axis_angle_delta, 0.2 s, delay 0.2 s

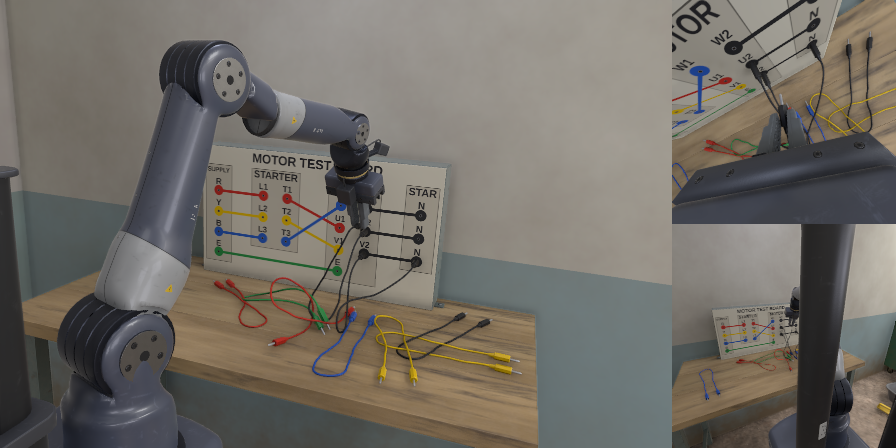R 614 -159 227, 46 -4 -88, -20 -98 -7, 12. Base. Camera -459 -458 503, 92 30 -25, 32 -94 5

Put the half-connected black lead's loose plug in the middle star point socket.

position: 4.0 -8.9 0.5; rotation: -0.31 -0.45 0.84 9.6; gripper: 0.0
base: 0.0 0.0 0.0
